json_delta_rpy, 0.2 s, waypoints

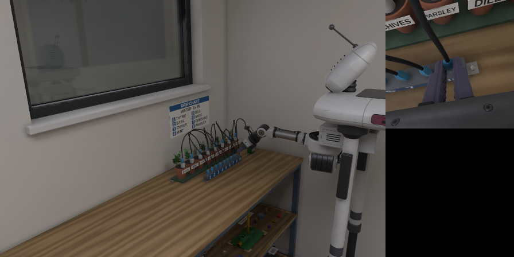R 850 -342 936, 71 0 -70, 0 -100 0, 11. Base. Camera -129 1343 1660, 60 -75 -28, -78 -62 -3

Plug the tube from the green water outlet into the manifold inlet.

{"arm": {"position": {"x": 6.3, "y": -0.1, "z": -1.0}, "rotation": {"roll": -0.5, "pitch": -0.2, "yaw": 0.0}, "grip": 0.00}, "base": {"forward": 0.2, "left": 0.1, "turn_left": 0.0}}
